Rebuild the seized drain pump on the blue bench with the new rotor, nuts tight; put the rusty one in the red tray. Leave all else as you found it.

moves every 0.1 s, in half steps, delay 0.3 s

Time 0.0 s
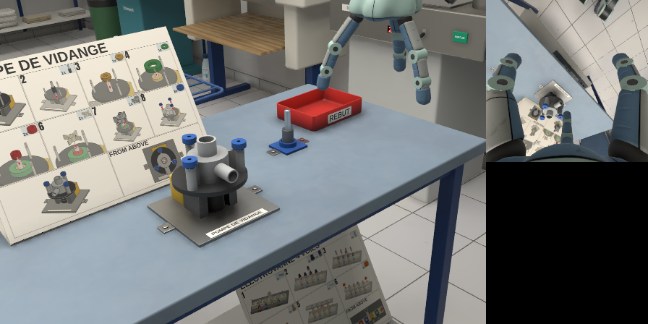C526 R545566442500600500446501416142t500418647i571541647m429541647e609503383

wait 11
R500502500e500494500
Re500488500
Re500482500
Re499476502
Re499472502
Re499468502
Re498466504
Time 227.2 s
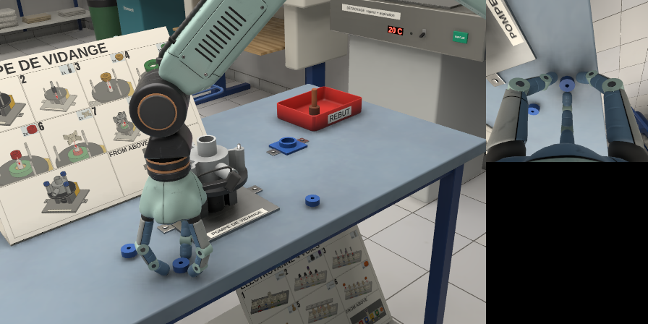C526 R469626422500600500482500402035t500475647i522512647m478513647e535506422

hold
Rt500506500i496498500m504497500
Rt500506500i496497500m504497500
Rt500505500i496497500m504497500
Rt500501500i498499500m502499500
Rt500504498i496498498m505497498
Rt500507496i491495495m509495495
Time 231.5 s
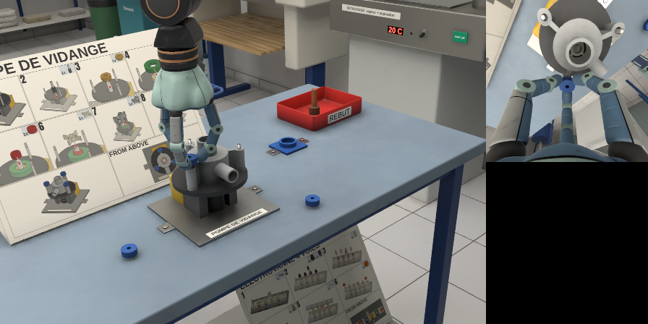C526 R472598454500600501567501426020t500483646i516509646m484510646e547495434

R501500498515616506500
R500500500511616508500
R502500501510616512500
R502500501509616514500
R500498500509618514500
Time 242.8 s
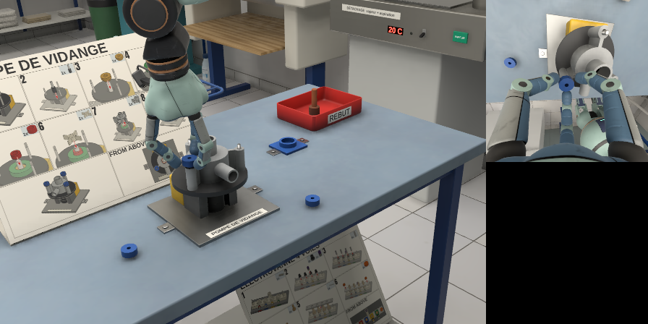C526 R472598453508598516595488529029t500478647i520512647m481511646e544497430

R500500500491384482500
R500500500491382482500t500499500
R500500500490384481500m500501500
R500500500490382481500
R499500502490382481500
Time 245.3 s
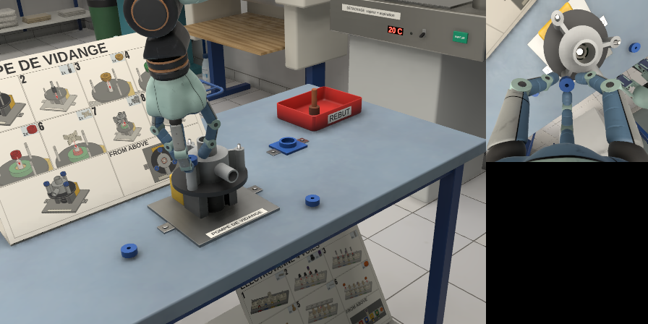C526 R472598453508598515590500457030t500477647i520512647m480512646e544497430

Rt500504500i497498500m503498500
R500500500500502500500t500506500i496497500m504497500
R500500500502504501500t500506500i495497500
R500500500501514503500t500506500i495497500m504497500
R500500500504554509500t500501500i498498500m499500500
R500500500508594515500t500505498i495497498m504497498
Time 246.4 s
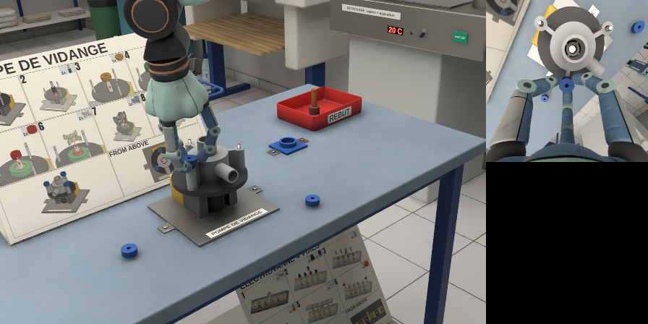C526 R472598453508598516561508421021t500482647i516509647m484511647e544497430

R499500502510616519500
R499498502510616519500
R499498502510616519500
R499500502510616519500
R498500504510616519500
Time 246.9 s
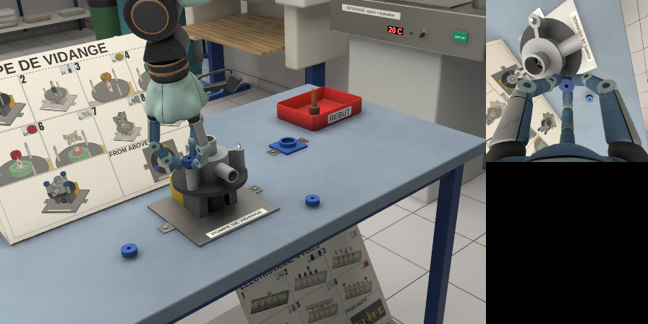C526 R472599453508598517457518412020t500482647i515509646m484511646e544497429

R500500504510618519500
R501500503510618519500
R501500503510616519500i490496496m509490494
R501500503510616519500
R503500504511616517500
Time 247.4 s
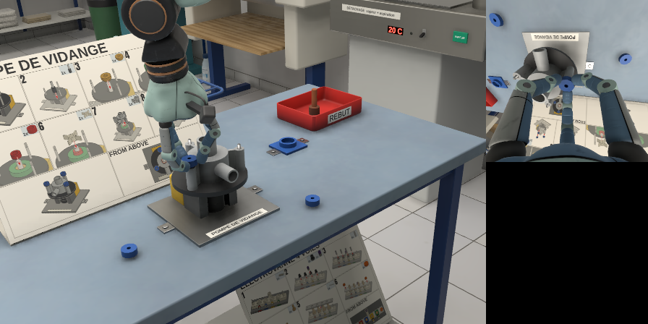C526 R472599453509598516400509500020t500482647i515508645m484510647e543498429

R503500504513618518500
R501502503512618520500
R502502501512616520500
R504500502510616519500
R503502504510618519500
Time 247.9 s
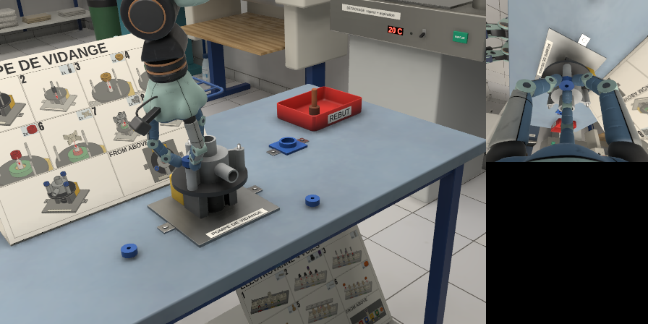C526 R472599453509598516454490588020t500482647i515509646m484510647e543498429

R504502502510618519500
R502502501511618517500
R502502501511618517500
R502502501511610517500
R502502501508568511500
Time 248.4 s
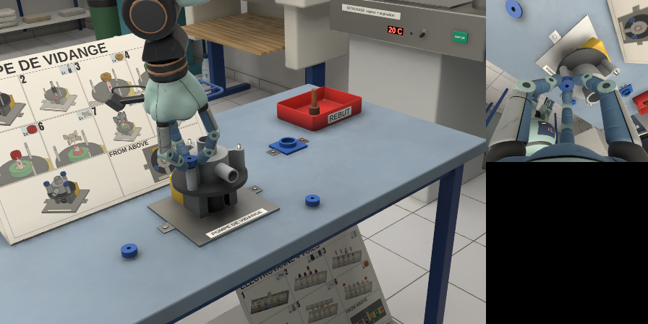C526 R472599453508598516559482579020t500483646i515510646m484510647e544497430

R502502501504524505500
hold
hold
Rt500507497i492495496m506493496
Rt500502499i497498499m502498499
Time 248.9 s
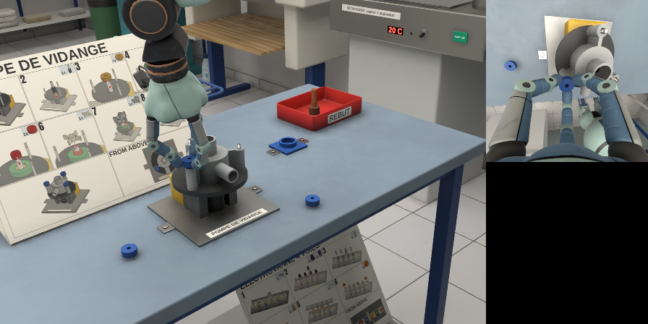C526 R472599453508598517598489517020t500482646i515510647m484509646e544497429

R500500500501498498500t500499500i501501500m499500500
R500498500499486497500t500497500i503502500m497502500
R500496500496446491500t500497500i503502500m497502500
R500494500491408484500
R500494500490388481500m499500500
R499498502490382481500
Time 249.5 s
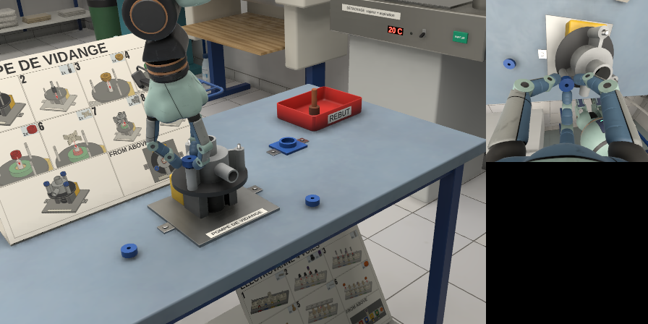C526 R472598453508598517596487526025t500480647i517511647m482510646e544497429

R500500500490384481500t500499500i501500500
R500500500491384479500
R500500500491382479500m500500501
R500500500490384481500
R500500500488384480500
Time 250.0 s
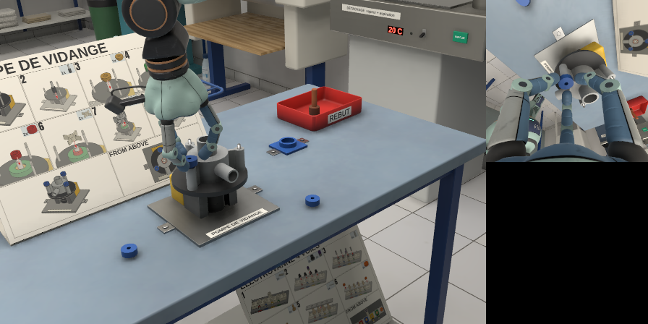C526 R472598453509598517522482596028t500478647i519512647m481511646e544497429

R500500500491384479500
R500500500491384479500
R500500500490384481500m499500500
R500500500490384481500
R500500500491382479500
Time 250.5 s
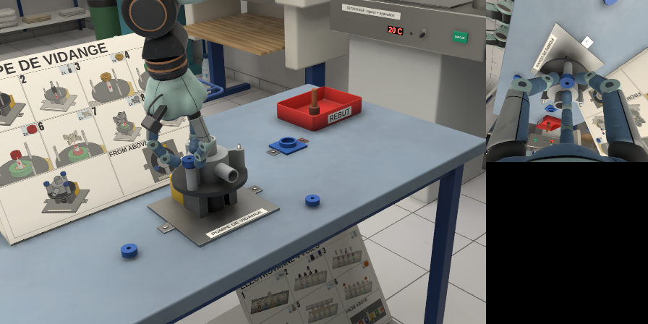C526 R472598453509598517422496563029t500477647i520512647m481511647e544497429

R500500500491384479500
R500500500489384478500
R500500500489384478500
R500500500490382481500
R500500500490384481500
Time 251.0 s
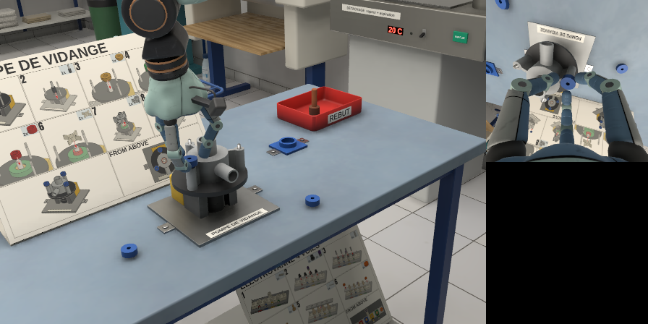C526 R472598453509598517409515461030t500477647i520512647m480511647e544497429

R500500500490384481500
R500500500491382479500
R500500500491384479500
R500502500490382481500
R500504500490382481500
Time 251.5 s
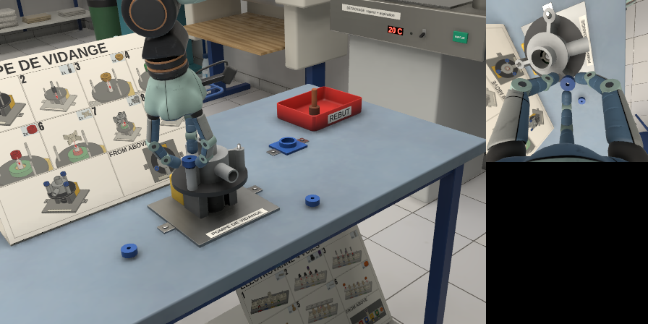C526 R472598453509598517497517402030t500477647i520512647m480511647e544497429

R500506500490384481500
R500506500490390481500
R500504500495432488500
hold
hold
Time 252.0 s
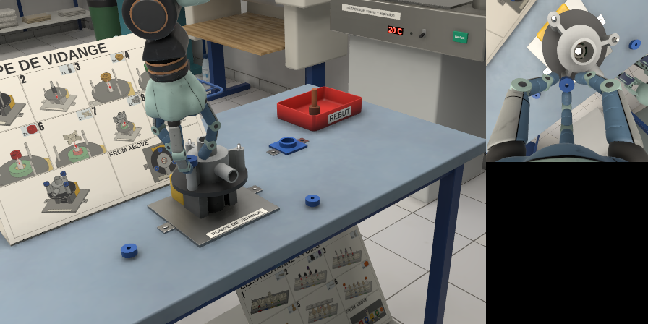C526 R472598453509598517588501452030t500477647i520512647m480511647e544497429

R500500500500500500500
hold
Rt500505500i495497500m505498500
R500500500500502500500
Rt500505500i495497500m505498500
R500500500500504500500t500500499i495497500m501500500
R500500500501514503500t500503499i496497498m505497498
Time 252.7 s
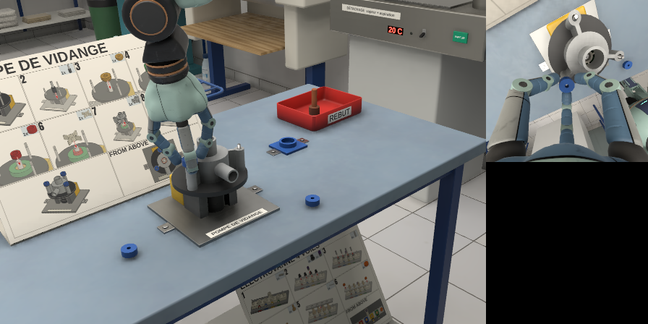C526 R472599453509598517596497471025t500480647i518511647m482510647e543498429

R500500500504554509500t500507497i492495496m509495496
R500500500509594516500t500508497i492496495m510494495
R500500500510612519500i491497495m509493495
R500500500509616521500t500507497i489497495m510492495
R499500502510616519500t500508496i488496494m510491494
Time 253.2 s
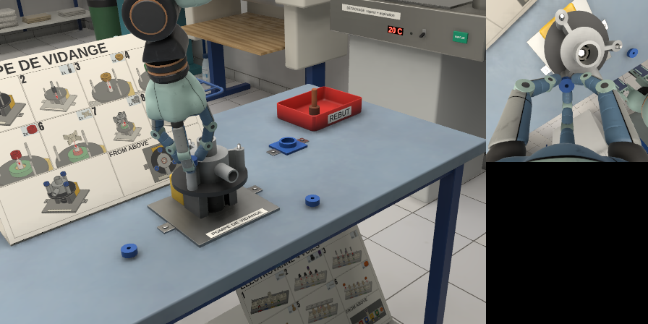C526 R472599453509598517584502445020t500482647i516508647m484510647e543498429

R499500502512616520500t500509496
R499500502512616520500m510490494
R499500502512616520500i488497495
R499500502512618520500
R499500502511616522500
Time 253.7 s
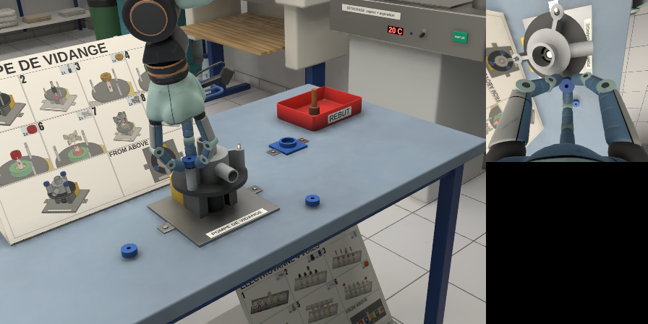C526 R472599453509598517490518402020t500482646i515507646m484510647e543498429

R498500504511614522500
R498498504512616520500i489498496m511490493
R500500504510616519500
R500500504511618522500
R500500504512616520500
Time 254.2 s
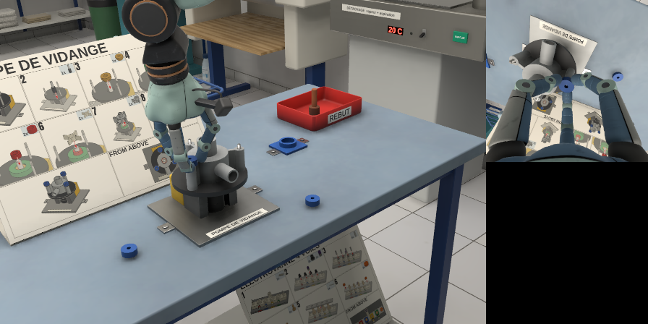C526 R472599453509598518407514467019t500482646i515507645m484510647e543498429

R500500504512616520500
R502500505512616520500
R503500504512616520500i489499496m511490493
R503502504512618520500
R503502504512616520500
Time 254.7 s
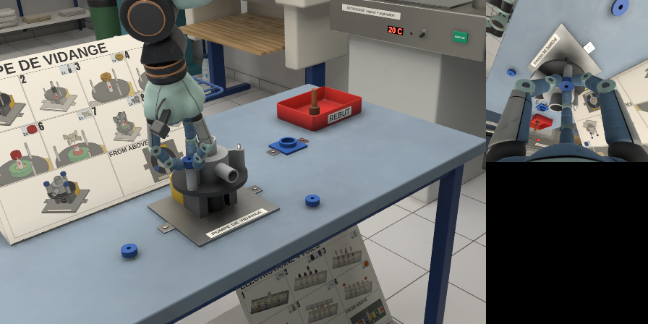C526 R472599453509598517427495568019t500482646i515508645m483509647e543498429

R503502504512616520500
R503502504512616520500
R503502504512616520500
R504502502512616520500
R504502502512616520500i487498495
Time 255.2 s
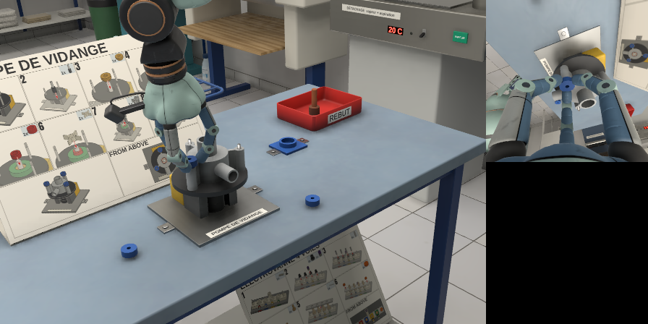C526 R472599453509598517528481594019t500483646i515509646m483509647e543498429

R504502502510608519500
R504502502508568511500
R503502499504526505500
Rm512492494
hold
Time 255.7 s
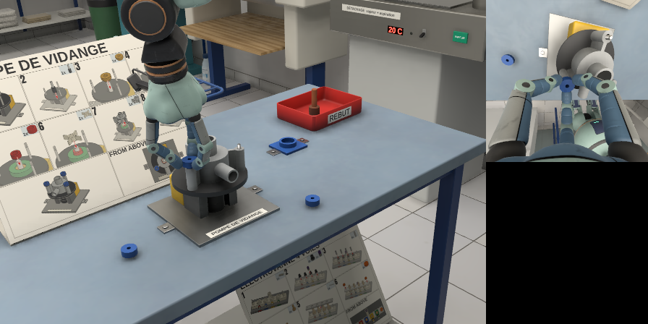C526 R472599453509598517597488522019t500483646i515509647m483509646e543498429

R502502501501498498500t500506498i490498496m509494496
Rt500502499i497499499m503498499
Rt500499500i501501500m499500500
R502502501501496498500t500497500i503502500m497501500
R502500501499488497500t500496500i503502500m497501500
R500496500496452491500
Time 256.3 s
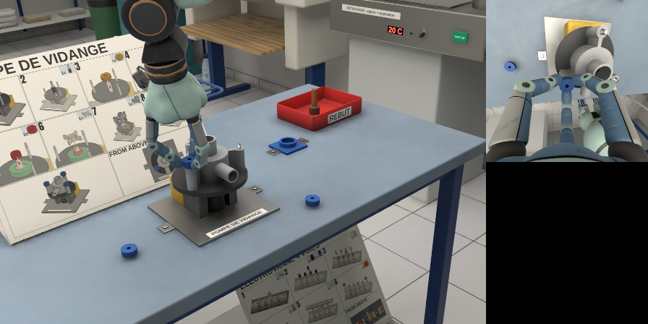C526 R472599453509598518598488518020t500482646i515509647m483509646e543498429

R500494500492414485500m500501500
R500494500490394481500t500501500i502501500
R500498500491392479500t500501500i502501499m500501500
R500500500490394481500t500499500
R501500498490394481500t500499500
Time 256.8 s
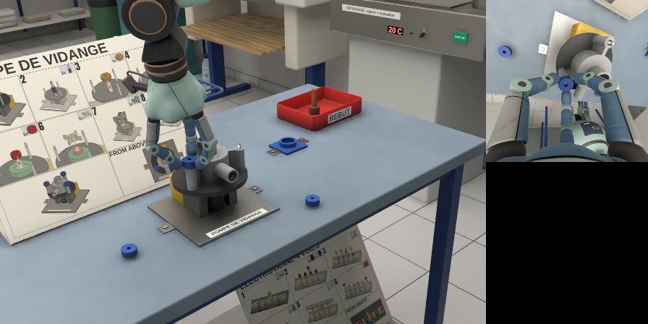C526 R472598453509598518585483550028t500478646i518511647m480510646e543497429

R500500500490394481500
R500500500490394481500
R500500500491392479500
R500500500491392479500i500499500
R500500500490394481500
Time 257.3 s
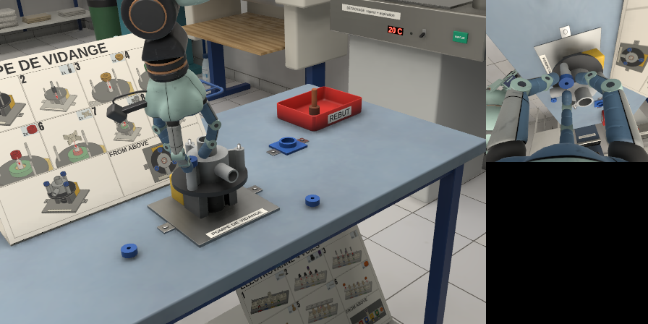C526 R472598453509598518500482598030t500477646i520512646m480511646e543497429

R500500500490394481500
R500500500490392481500
R500500500491394479500
R500500500491392479500
R500500500490392481500
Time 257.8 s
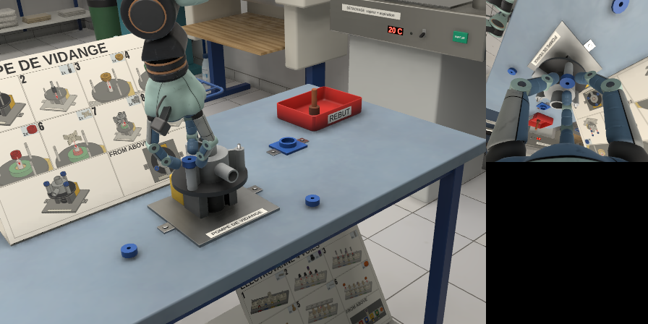C526 R472598453509598518415498552030t500477646i520511646m480511646e543497429

R500500500490394481500
R500500500491394479500
R500500500491394479500
R500500500490392481500
R500502500490394481500
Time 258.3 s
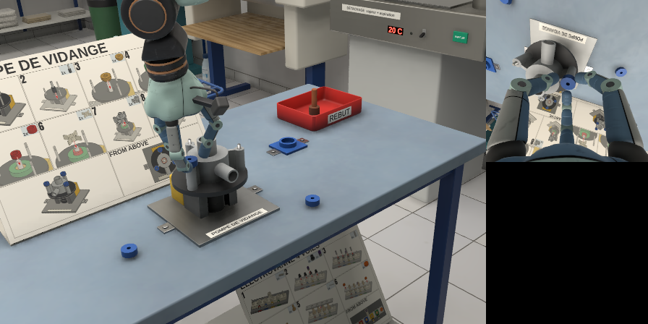C526 R472598453509598518412516456030t500477646i520511646m480511646e543497429

R500504500490392481500
R500506500490394481500
R500506500491400482500
R500504500495438488500
hold
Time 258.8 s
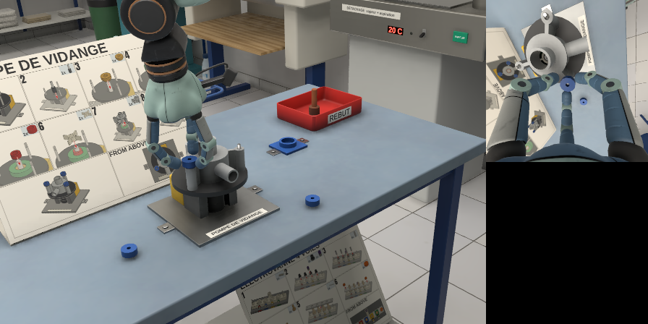C526 R472598453509598518493519402030t500477646i520511646m480511646e543498429

hold
hold
Rt500505500i496498500m504498500
hold
R500500500502502501500i496498500m504498500
R500500500501512503500t500502500i496498500m500501500
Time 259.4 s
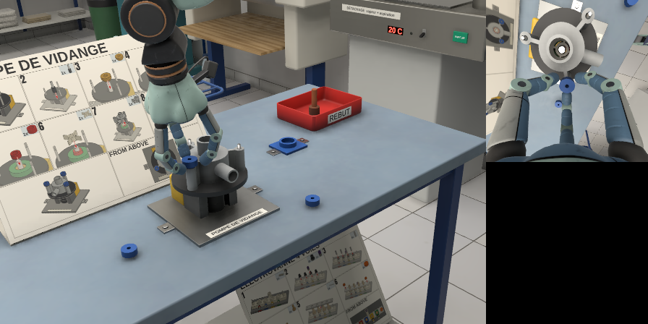C526 R472599453510598518541513410030t500477646i520511646m480511646e543498429

R500500500504550509500t500499500i496498500
R500502500509590516500t500505498i495497497m507496497
R500502500512610520500t500512494i486493492m516490492
R498500499511614522500t500519490i477489485m524485485
R497500501511614522500t500520489i474488483m526484482
